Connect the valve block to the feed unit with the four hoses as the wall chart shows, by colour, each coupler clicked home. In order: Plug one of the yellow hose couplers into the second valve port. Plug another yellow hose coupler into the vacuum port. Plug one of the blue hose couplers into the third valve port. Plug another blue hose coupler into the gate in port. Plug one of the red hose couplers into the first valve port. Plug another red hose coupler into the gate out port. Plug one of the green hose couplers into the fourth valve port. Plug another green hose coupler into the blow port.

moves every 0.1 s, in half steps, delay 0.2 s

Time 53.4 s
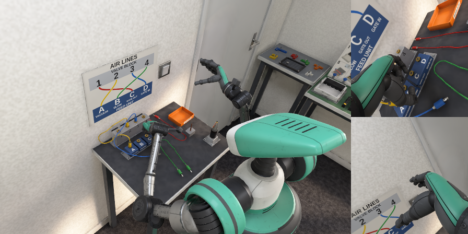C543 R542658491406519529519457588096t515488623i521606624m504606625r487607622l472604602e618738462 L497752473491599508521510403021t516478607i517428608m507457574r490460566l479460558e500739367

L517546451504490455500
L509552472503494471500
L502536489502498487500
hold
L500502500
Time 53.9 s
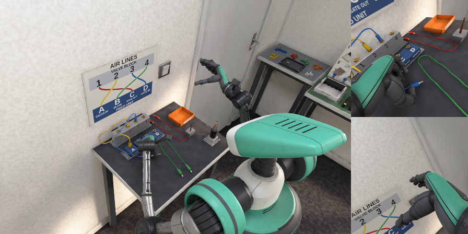C543 R542658491406519529519457588096t515488623i521606624m504606625r487607622l472604602e618738462 L503762461533593514533502406021t516478607i517428608m507457574r490460566l479461559e505748352

hold
L500502500t501497500i500503500
L499514502498500499500t501495500i501505500
L501528503i501505500
L502534501498502499500i500505500
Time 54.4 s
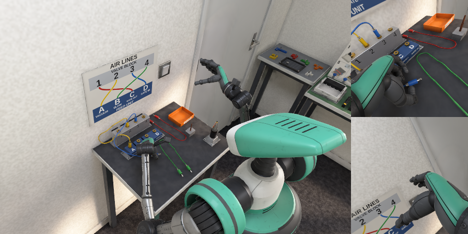C543 R542658491406519529519457588096t515488623i521606624m504606625r487607622l472604602e618738462 L503764460535593514533502406020t516478607i517428608m507457574r490460566l479461559e505749351

L500532500i500505500
L500526500t500498499i500505500
L500520500t500497499i500505500
Lt500496500i500505500
Lt500497500i500505500
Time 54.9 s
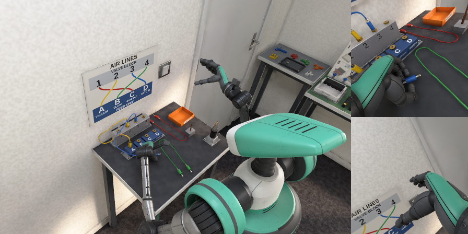C543 R542658491406519529519457588096t515488623i521606624m504606625r487607622l472604602e618738462 L503771461536593513532500405012t517473607i518436608m507457574r490460566l479461559e507750351

Lt500497500i500505500
Lt500497500i501505500
Lt501497499i501503498
Lt501489494i502511493m500500498r500499498l500499498
Lt502481489i504517487m500500497r500500497l501500497
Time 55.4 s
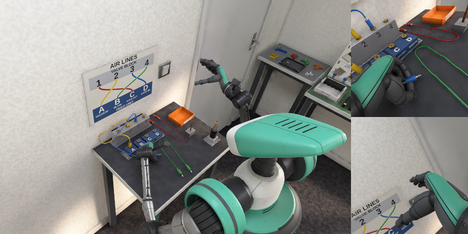C543 R542658491406519529519457588096t515488623i521606624m504606625r487607622l472604602e618738462 L503773461535593513532501405004t517469606i518442608m507457574r490460566l479461559e507750350

Lt501485491i503515490m500500497r500500497l501499497
L500498500t501490495i502511494m500500497r500500497l501499498
L500486500t501494497i502508496m500500497r500500497l501499498
L502468501499500502500m500500497r500500497l500500498
L502434504498502513500m500500497r500500497l500500498
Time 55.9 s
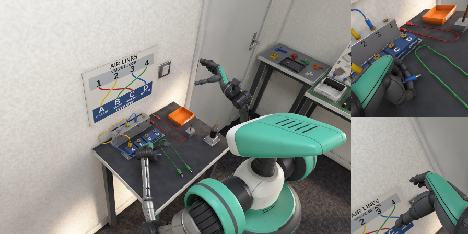C543 R542658491406519529519457588096t515488623i521606624m504606625r487607622l472604602e618738462 L503773461535593513532501405001t518466605i519443607m507457570r490460562l479460556e507750350

L503408509498506528500t501492495i501510494m500500497l500500498
L504398515496510545500t501490494i501512492m500500497r500499497l500499498
L506402519492512558500t501488493i501514491m500500497
L507414524493514563500t501486491i502516489m500499498l500499499
L507428532494514566500t502484490i504517488r499499499l500499499
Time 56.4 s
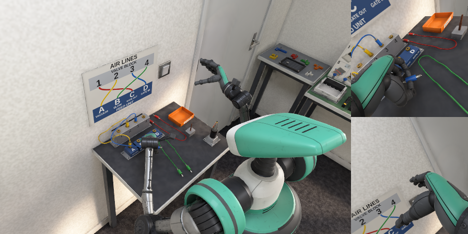C543 R542658491406519529519457588096t515488623i521606624m504606625r487607622l472604602e618738462 L503759462523597511529504405001t518466606i521443608m507457566r490460559l479460553e502746356

L505444542494514566500m500499499
L501458552492514565500t501488494i503513492m500499498r499499499l500499499
L500476560492514565500t501493496i502510495r500499498
L498490567494514566500t501491495i503512493r500499499
L498502571495516564500t501488493i503514491
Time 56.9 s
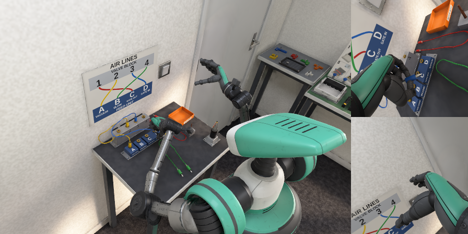C543 R542658491406519529519457588096t515488623i521606624m504606625r487607622l472604602e618738462 L502739471463593506511511401001t518465605i519443607m507455563r490458556l478458551e497734372

L495512574495516564500t501486491i504516489m500500501r500499500l500501500
L494534576495516564500t501484490i504518488
L491554574495516564500t502482489i505519487
L488568553496512548500
L486570527499508530500
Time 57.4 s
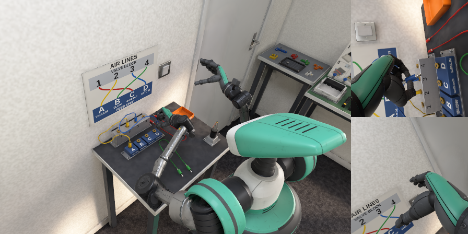C543 R542658491406519529519457588096t515488623i521606624m504606625r487607622l472604602e618738462 L499739490419558509493507400001t518465605i519443607m507455562r490457555l478458551e501726385

L490550508500506514500
L496524499
Lt501485491i503516489
Lt501490494i503513492m500499499r500499499l500499499
Lt500494497i502509495
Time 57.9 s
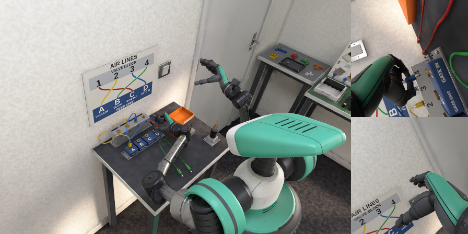C543 R542658491406519529519457588096t515488623i521606624m504606625r487607622l472604602e618738462 L496751497407535514486502401001t518465605i519443607m507455562r490457555l478458551e505728388

Ll501500500
Lt500494496m500501500
Lm500501501r500501501
hold
hold
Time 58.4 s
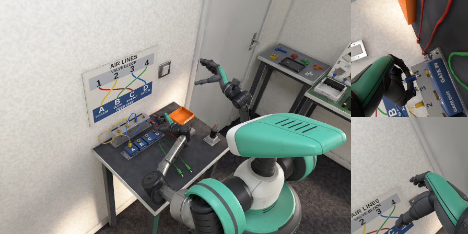C543 R542658491406519529519457588096t515488623i521606624m504606625r487607622l472604602e618738462 L497751497407535514486503401002t518466606i520443608m507454562r490456555l478458550e505728388

hold
L501506498498500503500
L502510497497500505500
L504512498e502496504
L501512498e501496503
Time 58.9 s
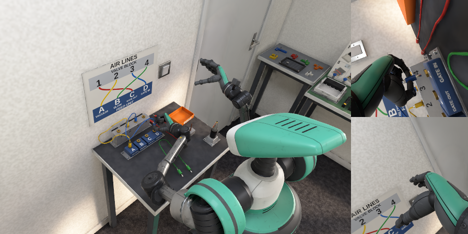C543 R542658491406519529519457588096t515488623i521606624m504606625r487607622l472604602e618738462 L497752497407534514486502401002t518466606i520443608m507455562r490457556l478458550e505728388

L500512500e502500501
L500514500
L500508500
Lt501492496i501510494
L499502497t501490494i501512492
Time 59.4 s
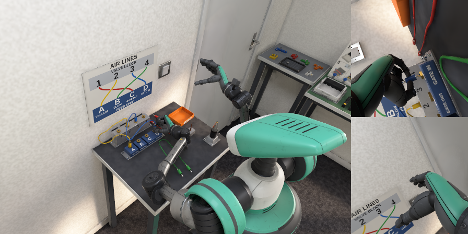C543 R542658491406519529519457588096t515488623i521606624m504606625r487607622l472604602e619738462 L497755497407533514486501401002t518466606i520443608m507455563r490457556l478458550e506728388

Lt502488493i502514491
Lt502485491i501517488
L499508497t502483490i501519486
L501510496t503482489i503520486
L498516496
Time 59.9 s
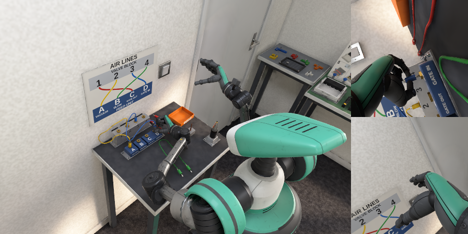C543 R542658491406519529519457588096t515488623i521606624m504606625r487607622l472604602e619738462 L497755497407533514486501401001t518465605i519443607m507455563r490457556l478458550e506728388

L498520496i504519487
L496524495497498501500
L496524495
L495526494
L496530492
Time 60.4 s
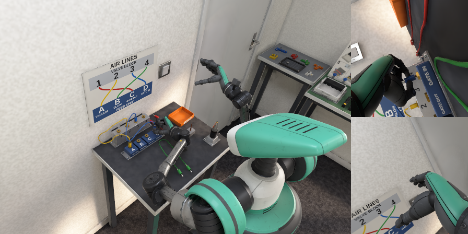C543 R542658491406519529519457588096t515488623i521606624m504606625r487607622l472604602e619738462 L497757497407533514486501401001t517465605i519443607m507455563r490457556l478458550e506729388

hold
hold
L495520494
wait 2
L496514495
L498506496
L499500497
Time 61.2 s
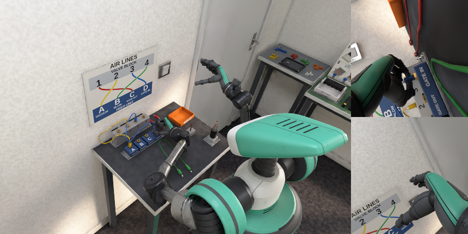C543 R542658491406519529519457588096t515488623i521606624m504606625r487607622l472604602e619738462 L497758496407533514486502401001t517464605i518442607m507455563r490457556l478458550e506730387

L499496497
L499494497
L499496497
hold
hold
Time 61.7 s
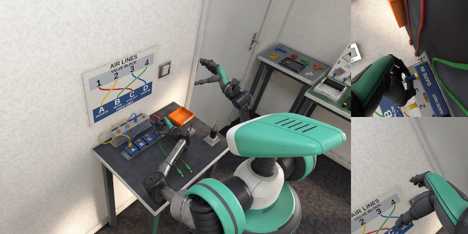C543 R542658491406519529519457588096t515488623i521606624m504606625r487607622l472604602e618738462 L497757496407534513486500401001t518465605i519443608m507455563r490457556l478458550e506729388

L501500498t500489494i502513493
Lt500498499i500503499
Lt500501500i499500500
L504496498t500502500i499499499
L519476494499500497500t500502500i500499499
L532452488496500492500t500503500i500499499
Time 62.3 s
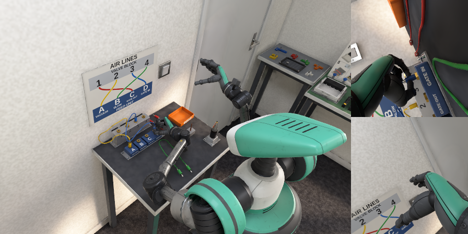C543 R542658491406519529519457588096t515488623i521606624m504606625r487607622l472604602e619738462 L497757496407533513486500401003t519466606i519441609m507455563r490457556l478458550e507729388

L529430471484502474500t500507501i499493499m500501503r500502502l500501502e475480498
L512424455471502458500t498511501i498487500m500502507r500501504l501502505
L491428443468506447500m500502507r500503505l500501504
L478440437472510442500i499494500m500500506r500501506l501502504
L475448437478516439500m499499505l500501504
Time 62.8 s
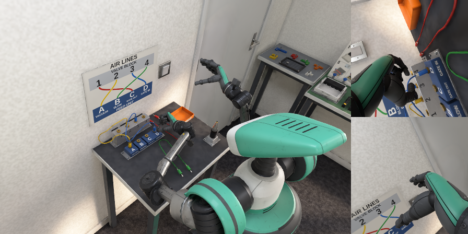C543 R542658491406519529519457588096t515488623i521606624m504606625r487607622l472604602e618738462 L502746491413549510485492401014t518474606i518433607m507456566r490458558l478459553e502726387

L478450439487518438500r500499503l501501504
L483452443497522437500m500500502r500500502l500500502
L484454445507524440500r500500502l500500502
L482454449519524443500l500500501
L478456451529524447500
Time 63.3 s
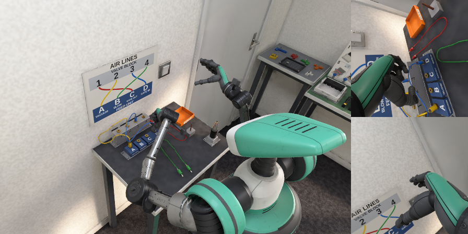C543 R542658491406519529519457588096t515488623i521606624m504606625r487607622l472604602e618738462 L498734475450586509464489407022t517479607i517427607m506456574r490459564l479461559e492724376

L472458452539522454500
L468458451547520459500
L464456446553518468500
L462456438559516475500
L462452428561512481500
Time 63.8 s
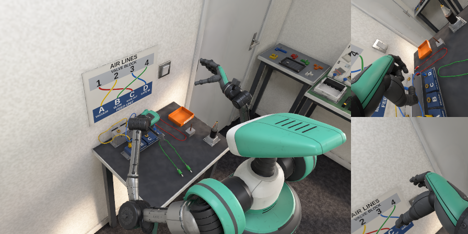C543 R542658491406519529519457588096t515488623i521606624m504606625r487607622l472604602e618738462 L494723464494591540449532420022t517479607i517427607m506456574r490459566l479461560e489732357

L462448421559508487500
L468450427546504493500
L476462440532502495500
L486478467517502497500
hold
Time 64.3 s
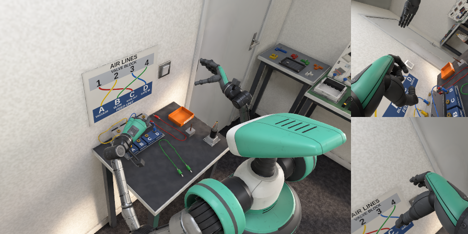C543 R542658491406519529519457588096t515488623i521606624m504606625r487607622l472604602e618738462 L485709448511561578450572451022t517479607i517427607m506456574r490459566l479461560e497744340

hold
hold
B500500501
B499502508
B498506522
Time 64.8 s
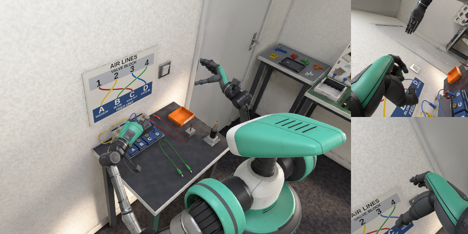C543 R542658491406519529519457588096t515488623i521606624m504606625r487607622l472604602e618738462 L484707444513555582451576457022t517479607i517427607m506456574r490459566l479461560e499745338

B496511539
B495514554
B493517564
B492518571
B492519574
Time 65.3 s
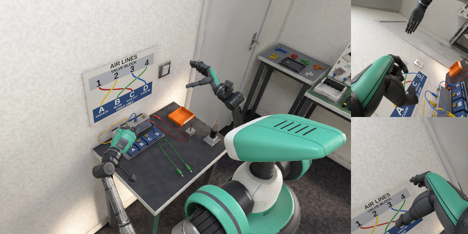C543 R528658482404519520510457590096t515488623i521606624m504606625r487607622l472604602e607738461 L475707429505556583456576452022t517479607i517427607m506456574r490459566l479461560e501745325

B493518572
B493517565
B494515554
B496511540
B498506524
